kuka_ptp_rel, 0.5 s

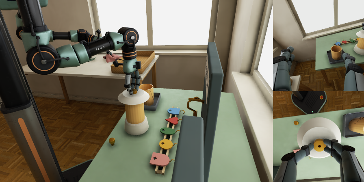R joints -10 -2 110 -2 -100 -41, 360 -230 222, 0 0 -100, 76 65 0, 24, tips 0 -20 145, 12 21 146, -12 21 146. L joints -22 25 104 94 -38 -7, 461 202 324, 69 -65 -32, -73 -62 -29, 126, tips 0 75 145, 12 -74 147, -12 -74 147. Torso joints 945. Base. Camera 56 -900 578, 39 81 -45, 88 -47 -8

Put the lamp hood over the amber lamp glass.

R: PTP_REL {A1 -0.06, A2 0.12, A3 -2.10, A4 0.13, A5 2.15, A6 0.10}
R: GRIP(9.7)
L: PTP_REL {A1 0.00, A2 -0.02, A3 0.02, A4 -0.05, A5 0.00, A6 0.03}
